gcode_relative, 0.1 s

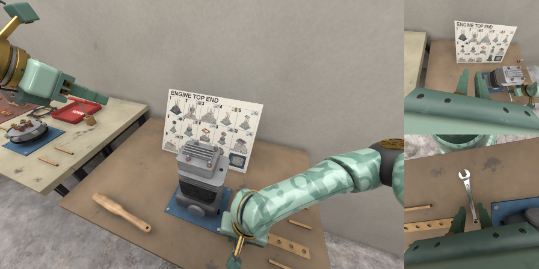R 313 -105 31, 1 0 -100, 26 97 0, 28. L 492 236 405, 59 -40 -70, -57 -82 0, 15. Base. Head 0 41. Camera 180 0 568, 75 0 -66, 0 -100 0

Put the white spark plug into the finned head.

T1 G91 G1 X6.2 Y-9.4 Z6.0 A0.0 B0.1 C4.4 S27.8
